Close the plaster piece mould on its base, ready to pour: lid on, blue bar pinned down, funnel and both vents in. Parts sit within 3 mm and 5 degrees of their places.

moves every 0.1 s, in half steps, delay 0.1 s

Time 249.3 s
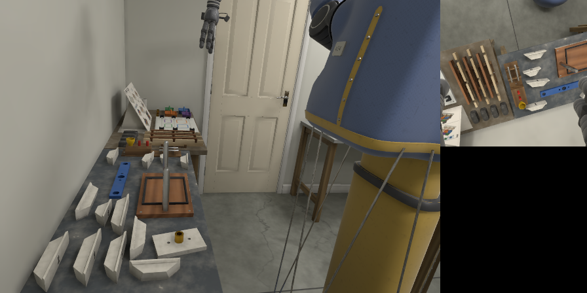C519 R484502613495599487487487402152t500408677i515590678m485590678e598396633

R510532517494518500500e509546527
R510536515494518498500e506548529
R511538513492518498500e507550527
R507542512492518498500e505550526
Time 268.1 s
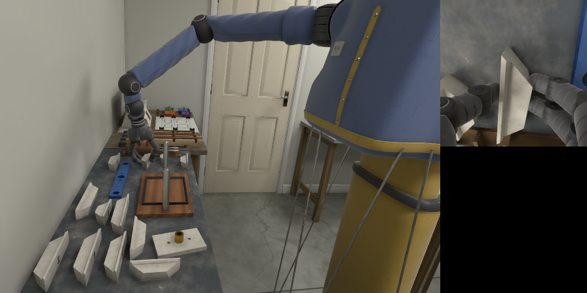C519 R423630556513597520401515495028t500476676i515527678m485526678e480481593

R503444497
R505420497m500479493
R508396494
R511384491e514444516
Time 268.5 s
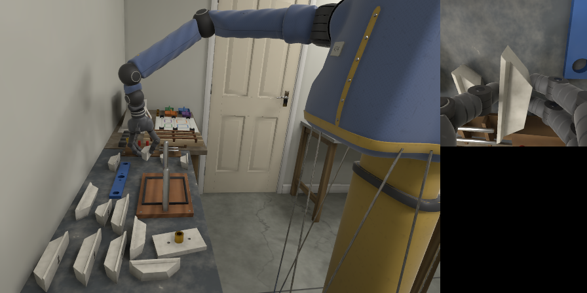C519 R423617556513597520401514495028t500476676i515526678m485526677e482474596

R513378485501488498500e510438509
R516376480501474498500e513442512
R523376471501458498500e515440513
R531386465502446499500e518444511
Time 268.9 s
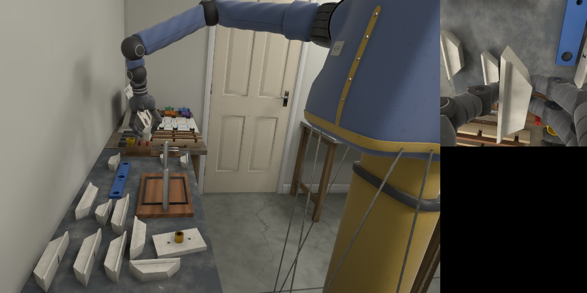C519 R426592553510597521403514482028t500476676i515526678m485526678e486461601

R536398462502438499500e520446512
R539414459501432498500e520454512
R540430455501428498500e518464511
R538446455501428498500e516472511
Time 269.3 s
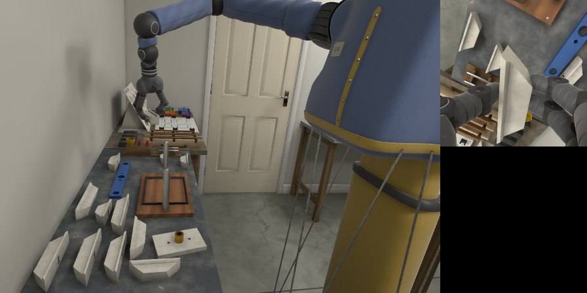C519 R432573545499597524421514440028t500476676i515526678m485526678e492449605

R540460453501430498500e515456504
R540470453501430498500e515458504
R545480452501430498500e516478511
R547492451500430500500e516498517
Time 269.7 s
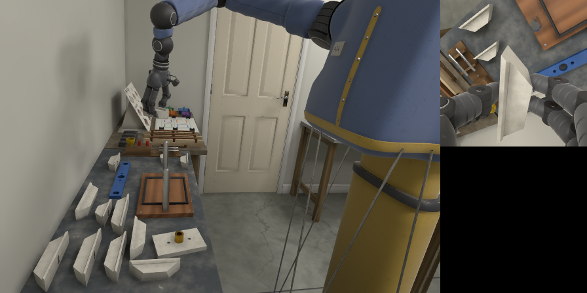C519 R440566535487597521462515409028t500476676i515526678m485526678e495440606

R548508449498432499500e512512516
R548522449499434498500e507534519
R543536452499446498500
R537548457498462499500
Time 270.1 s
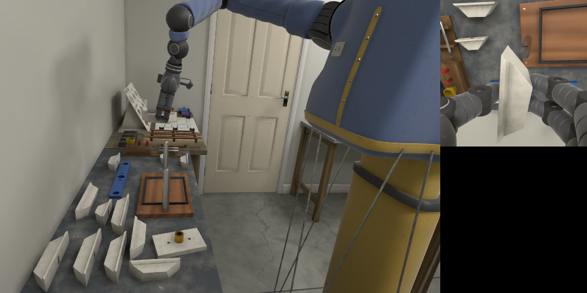C519 R450570524479597511514514402028t500476676i515526678m485526678e496444608

R535564458499480502500
R534578462e466542474
R530596467e462548466
R524608474e464562467
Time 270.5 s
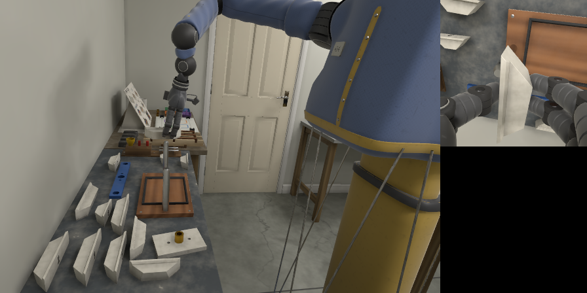C519 R456587516478597510522515404028t500476676i515526678m485526678e488451601

R519616483e470574475
R513612489498500499500
R510598493e492588500
R507580496e508596517
